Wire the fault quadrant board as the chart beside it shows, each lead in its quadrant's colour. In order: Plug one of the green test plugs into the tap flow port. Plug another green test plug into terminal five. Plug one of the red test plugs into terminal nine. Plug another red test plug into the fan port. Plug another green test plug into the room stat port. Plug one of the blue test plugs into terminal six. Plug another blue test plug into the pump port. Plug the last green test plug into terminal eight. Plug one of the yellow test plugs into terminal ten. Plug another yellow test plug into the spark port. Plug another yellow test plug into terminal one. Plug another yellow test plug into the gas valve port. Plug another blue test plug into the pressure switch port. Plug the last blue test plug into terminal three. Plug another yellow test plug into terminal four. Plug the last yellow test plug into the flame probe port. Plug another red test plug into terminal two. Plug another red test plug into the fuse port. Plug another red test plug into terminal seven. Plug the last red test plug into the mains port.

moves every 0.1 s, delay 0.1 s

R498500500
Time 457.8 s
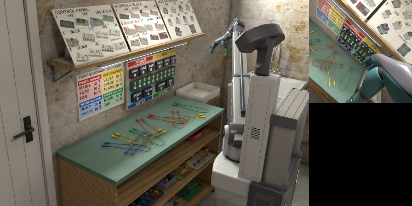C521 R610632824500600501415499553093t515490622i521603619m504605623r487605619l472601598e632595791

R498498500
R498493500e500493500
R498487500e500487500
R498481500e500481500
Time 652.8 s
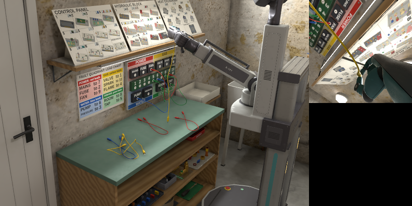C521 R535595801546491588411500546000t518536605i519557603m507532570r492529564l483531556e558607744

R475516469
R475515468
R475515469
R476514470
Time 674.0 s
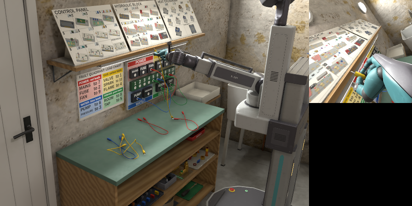C521 R499618764412515545545500589000t519535605i519558604m507532570r492529565l483531557e555623722

R528477526504514506500
R530485531503510504500
R530491533
R526495529500502501500
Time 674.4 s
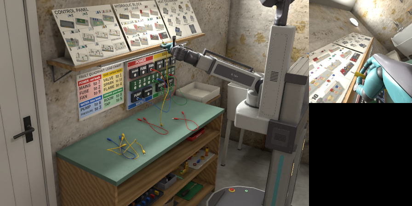C521 R512608775420506559559500580000t519535605i519558604m507532570r492529565l483531557e558618725

R516499519t500504497i501494497
R505500508500501500500t500502498i501495498m500500501
Rt500501498i501496498m500500504r499501501l500500503
Rm500501505r499501502l500500505
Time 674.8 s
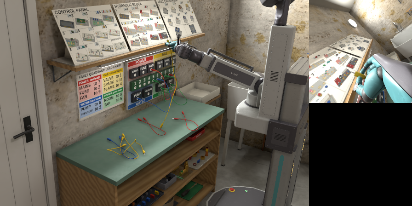C521 R518607781420505560560500580000t519535605i519558604m507532571r492529565l483531557e564618731

R500501502m500501505r499501503
Rr500500502l501500504
hold
R500501503
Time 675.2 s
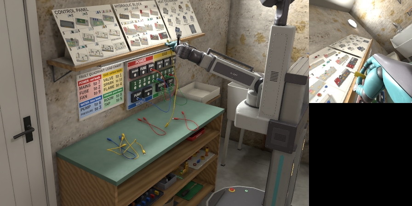C521 R518608781420505560560500580000t519535604i519558604m507533576r492530569l483530561e564618731

Rm499500502
hold
hold
R502507511498502498500
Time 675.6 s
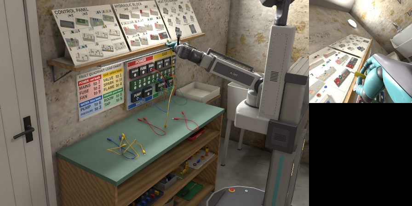C521 R518608782420505560560500580000t519535604i519558604m506533578r492530570l483530562e564618731

R505516522497504495500
R509524533495505493500
R511529539493505492500t500502499i501495497m500500499
R512532542491504492500t500503498i501494496m500500498r500500498
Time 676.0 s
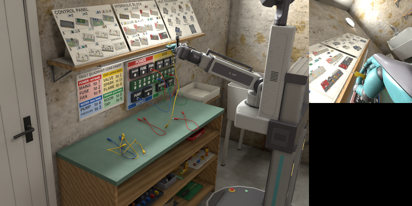C521 R521616791424514564565499576000t519535604i519558604m506533578r492530570l483530562e564621737

R512532542491504493500m501500497r500500497l501501499
R512532542490503493500t500504497i501493496m501499496r500499496l501501498
R513533542490502494500m500499496l501500498
R514532542489501495500t500505497m500500496r500500496l500500498
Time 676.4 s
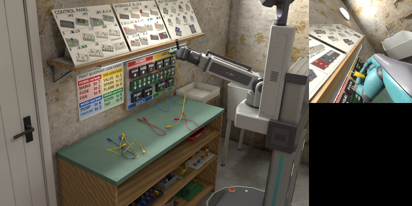C521 R526630809429530564568502573000t519535604i519558604m507533574r492529568l483531560e566625750

R514532542489500495500m500500497r500500496l500500498
R514533542489500495500
R515533542489499496500
R515532541489498497500
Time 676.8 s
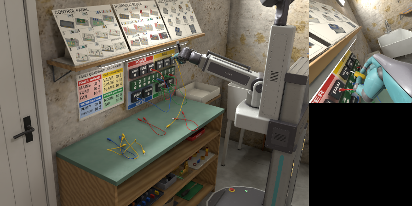C521 R532644826432543559568509572000t519535604i519558604m507533571r492529565l483531557e570630766

R516533542489497497500
R516533542489497497500
R517533542489496497500
R516532542489496497500
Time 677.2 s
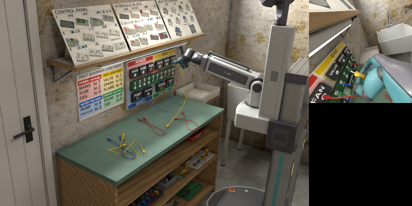C521 R539659843431554548566518573000t519535604i519558604m507533571r492529564l483531557e577635783

R516532542490496498500
R516531542490495498500
R516531543489495497500
R515531544489495497500
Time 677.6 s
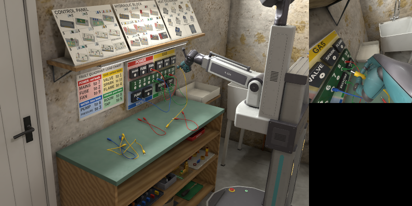C521 R546673860430563535561527574000t519535604i519558604m507533571r492529564l483531557e583640801

R514530544489495498500
R513529545489495497500
R511528546489495497500
R509527548489494496500
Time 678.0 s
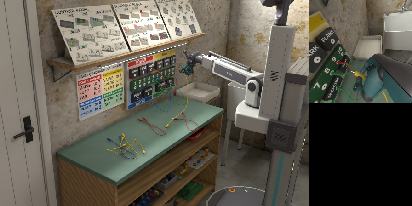C521 R552686878431570519557537573000t519535604i519558604m507533571r492529564l483531557e588645824

R507525549489494496500
R502523550488495495500
R497520550488495495500
R491515545491496496500
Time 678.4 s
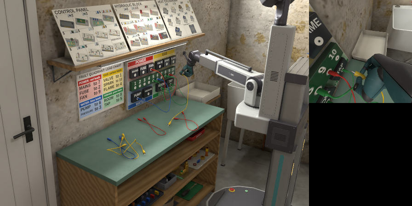C521 R554697898434575500553546571000t519535604i519558604m507533571r492529564l483531557e588649851

R486509537494497497500
R484504524497499498500
R486501514t499503498m500500499
R492499505t499501498i501495497m500500501l501500501
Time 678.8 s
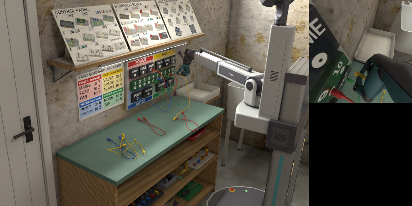C521 R549700912437577492552550569000t519535604i519558604m507533571r492529564l483531557e582650872

R497499501t499501499m500500503r499501501l501500503
Rm500501505r499501503l501500505
Rm500501505
Rr500500502l500500504
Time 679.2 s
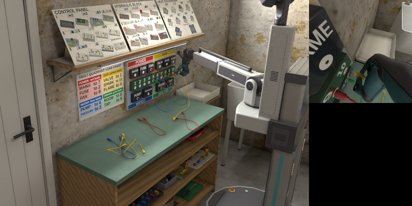C521 R548700912437577492552550569000t519535605i519558604m507533574r492530567l483531560e580650873

hold
R499499499
R499499498
hold
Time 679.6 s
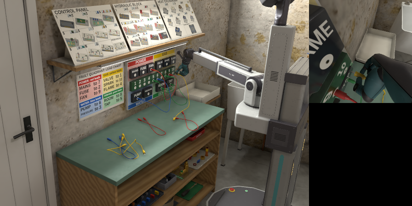C521 R547700912437577492552550569000t519535605i519558604m507533576r492529569l482531562e580650873

Ri501496498m499500502l501500502
hold
hold
R499500501
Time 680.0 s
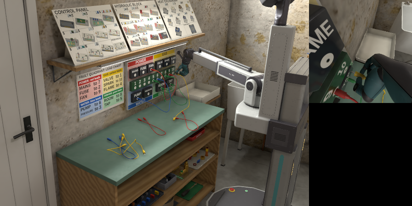C521 R547700912437577492553550569000t519535605i519558604m506533578r492530570l483530563e580650873

R495500503498498498500
R491501505497497496500
R491501506
R494501504
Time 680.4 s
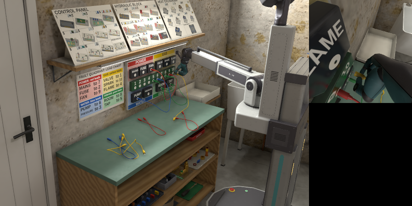C521 R545700913440579489552550569000t519535605i519558604m506533578r492530570l483530563e577649875

R496500503
R496500502
R497500502
hold
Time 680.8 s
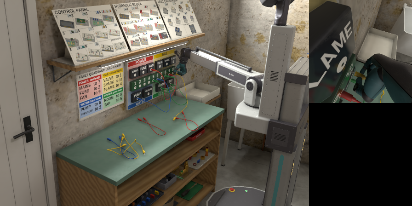C521 R544700914440579489552550569000t519535605i519558604m506533578r492530570l483530563e575649877

Rt500502498
Rt500503497i500495497m500500499l501501500
Rt500505496i501493496m500500498r500500498
R498499502t501510494i502489493l501500499
